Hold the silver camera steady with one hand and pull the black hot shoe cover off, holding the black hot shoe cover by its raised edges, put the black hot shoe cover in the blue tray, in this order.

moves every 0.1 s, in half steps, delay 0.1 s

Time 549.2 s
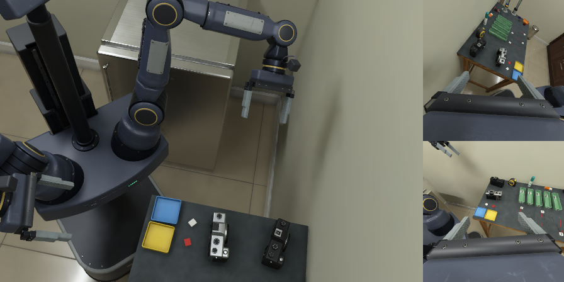C559 R439706326580559510516495401110e339677378 L553719401488564424405472491110e483665448

hold
R510504503501500502500 L494508495499500498500
R526512506501502504500 L486522488498502497500
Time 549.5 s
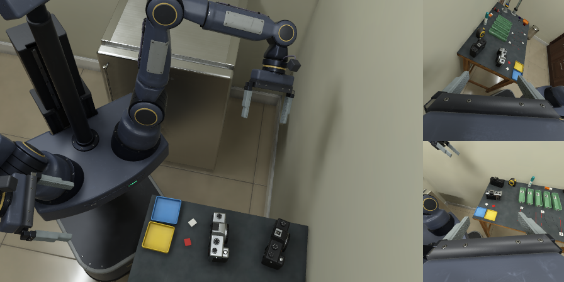C559 R439706326580559510516495401110e339677378 L553719401488564424405472491110e483665448

R553524509500504510500 L474540477495504493500
R578534514500508514491 L463560465493506490491
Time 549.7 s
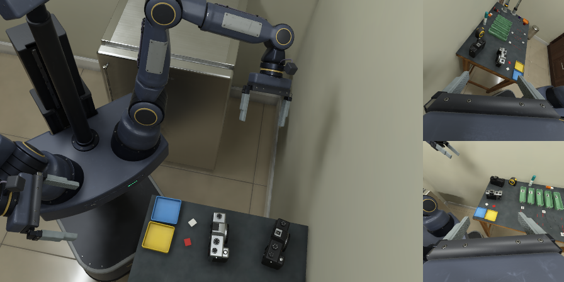C559 R443707327579561509515496401110e340676377 L551722400489564424404473492110e482665448

R593540518501508516500 L456574455491506487500
R599544519501510516487 L453582450491506487491
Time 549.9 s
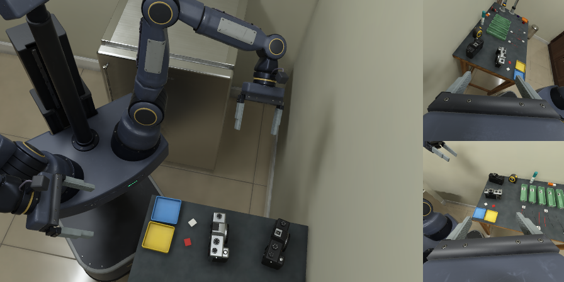C559 R452711329575566507513497401101e344674373 L547729395489562422403477495101e481665448

R600546518501510516500 L452582448491506487500
R597546517501508516487 L453580447491506487492
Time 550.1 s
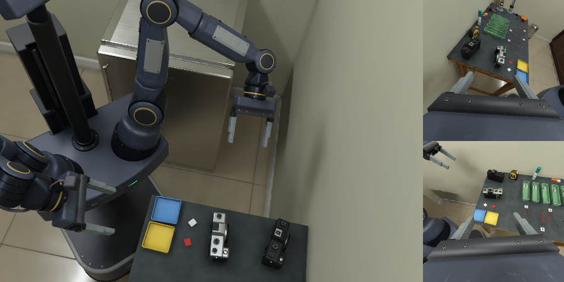C559 R462716331571570505509498400088e350671367 L542738390491560420402481498092e480665448

R597546517501508516500 L457578445491506487500
R597546517501510516487 L457578442489508488491
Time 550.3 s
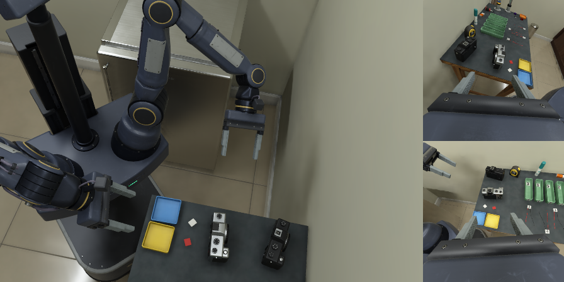C559 R473721333567574504507499400075e359668360 L538746384492557419401486500084e482665449

R599550519501510516500 L459578438489508488500
R596552518500508517488 L461574434491506487500
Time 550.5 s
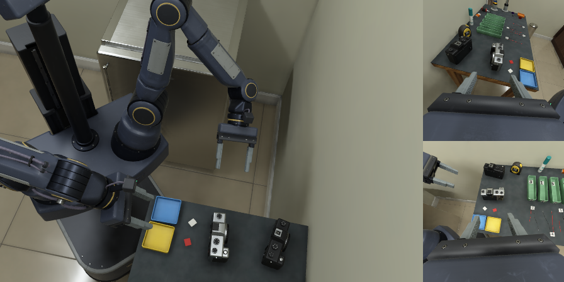C559 R483726335562578502503500400062e368667352 L533755377492554417401491504075e487666448

R592552516500508517500e620498477 L467564435492506489500
R585550514500508514500e620496514 L477550446493504490500
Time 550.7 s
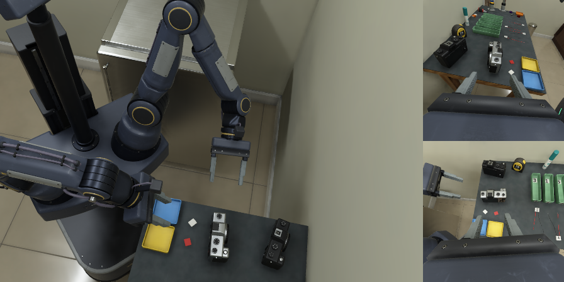C559 R491731336558581501502500400050e380667346 L531761372492553415400494506075e494668446

R582552516500508514490e620500536 L485538454494502492500
R581558514500510514500e624510541 L490524465
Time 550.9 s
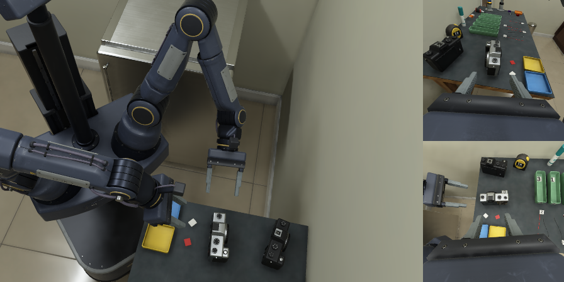C559 R502738338552585499498500400043e393666347 L528768365493551414400499508075e502670444

R578564511500508514500e622520539 L493512476
R566562507499506513500e605526532 L498504490
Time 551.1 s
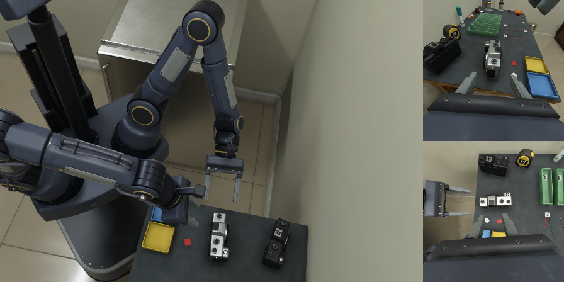C559 R509742339548588498495501400040e406667351 L527770362493550414400500508075e507672442

R548554503499506508500e579526523
R528540502500504503500e551518521
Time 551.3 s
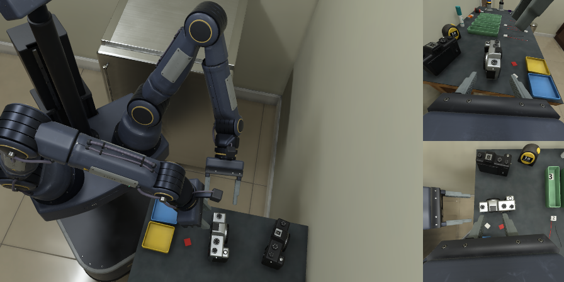C559 R518751341542590497493500400040e418670354 L527771360493550414400500508075e508673441

R514524500e529510517
R504508499e513504508
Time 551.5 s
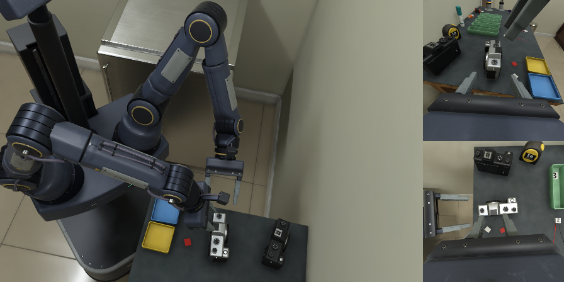C559 R520754341542591496492500400040e423672357 L528771360493550414400500508075e508673441

Re504502502
hold
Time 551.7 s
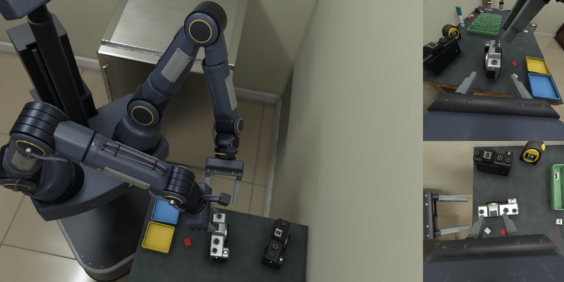C559 R521755341542591496492500400040e425673358 L527771360493550414400500508075e508673441

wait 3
R496498501 L496496501
hold
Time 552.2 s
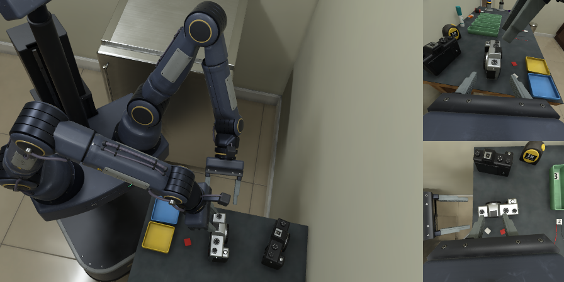C559 R521755341542591496492500400040e425673358 L527770360493550414400500508075e508673441

R496496501
L496498501
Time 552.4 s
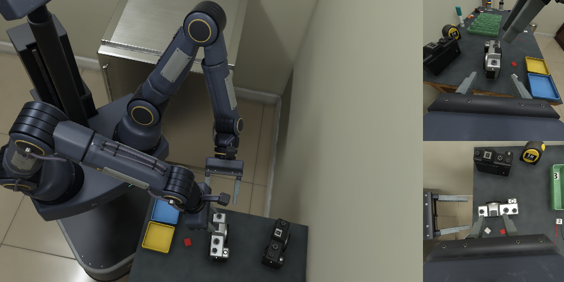C559 R521755341542591496492500400040e425673358 L527770360493550414400500508075e508672442

hold
R497500500500500500497 L497498500500502500496
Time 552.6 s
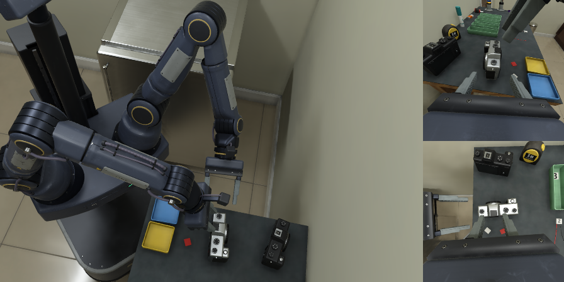C559 R521755341542591496492500400040e424673358 L527770360493550414400500508075e508672442

R500506500 L497504492
R504516499e513506505 L497510485500500500488
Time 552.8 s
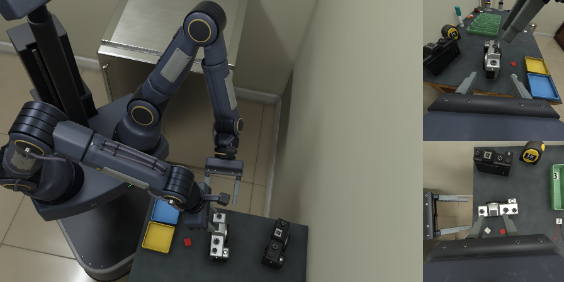C559 R521755341542591496492500400040e424673358 L527770360493550414400500508075e508672442

R507524500e522508511 L494514475
R510528500500500500493e526510516 L494518467500500500485
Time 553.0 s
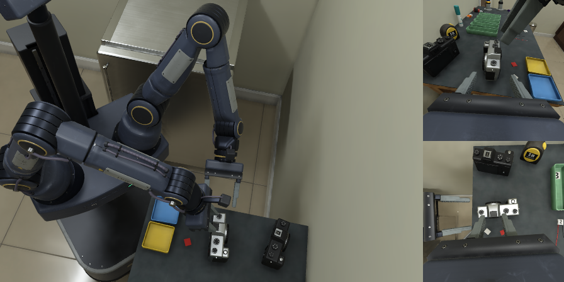C559 R521757340542591496492500400037e426673358 L527772358493550414400500508073e510673441

R510528500e526512513 L493518466
R509524499e522512511 L495516472
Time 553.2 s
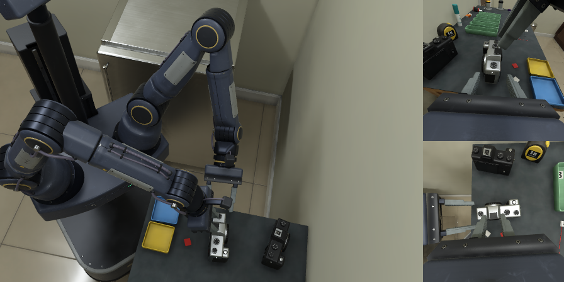C559 R523761340542591496492500400030e428674360 L527774354492550414400499508060e513675439

R506518498e517510507 L494512477
R506514501e515508507 L495510482
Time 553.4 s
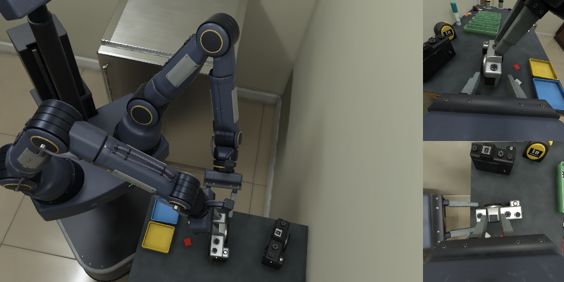C559 R524763340542591496492500400030e431675361 L526776352492550414400499508060e516677437

R503510500e511506509 L495506486
R500506500e510506510 L498502490
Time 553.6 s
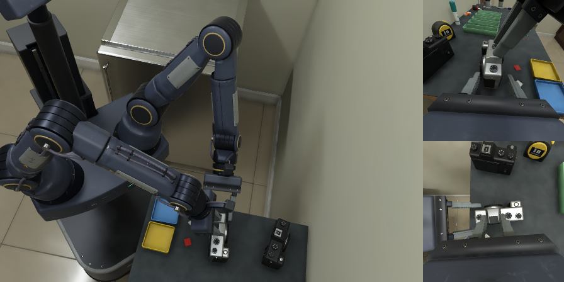C559 R525765340542591496492500400030e432676362 L526777350492550414400499508060e518678435

R498502501e506504505
Re504502502 L497500500
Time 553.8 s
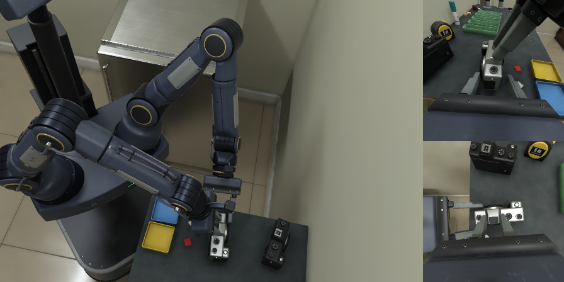C559 R525765340542591496492500400030e433677363 L526777349492550414400499508060e519678435

L498500501499498498460
L498500501500498500460
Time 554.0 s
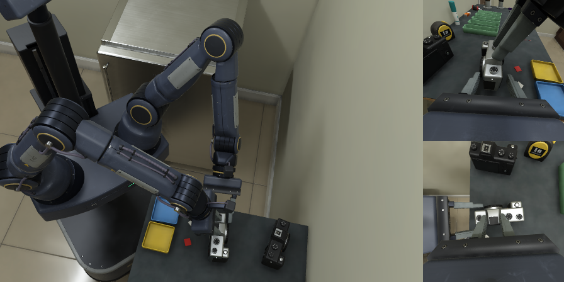C559 R525765340542591496492500400030e433677363 L526777349493550414400500508060e519679434

L498498501500500500460
hold
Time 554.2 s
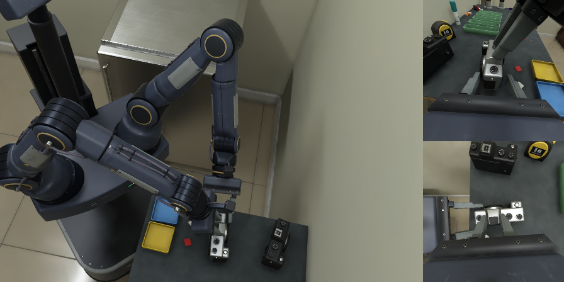C559 R525765340542591496492500400030e433677363 L526777349493550414400499508060e519679434

L496498501500500500460
L496498501500500500490
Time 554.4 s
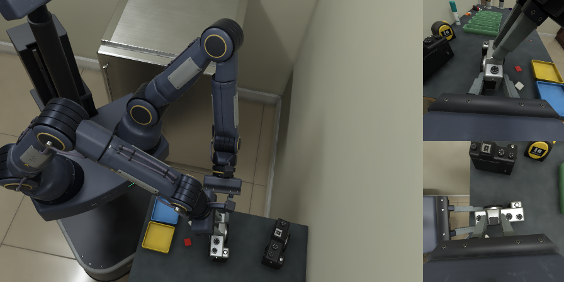C559 R525765340542591496492500400030e433677363 L526777349493550414400500508040e519679434

L496498501500500500490
L497498500500500500490
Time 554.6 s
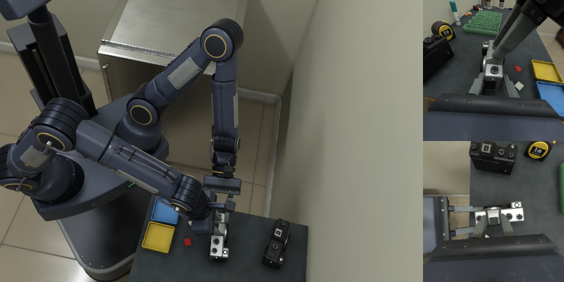C559 R525765340542591496492500400030e433677363 L526777349493550414400500508040e519679434

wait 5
R497500500500500500470
hold
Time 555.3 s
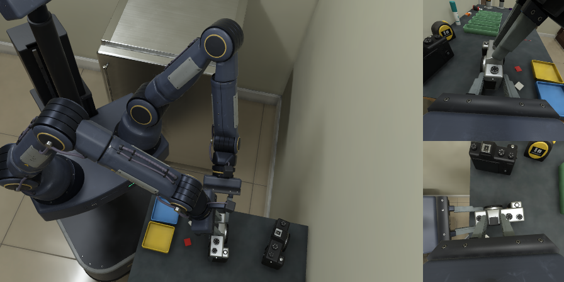C559 R525765340542591496492500400030e433677363 L526777349493550414400500508040e519679434

hold
hold
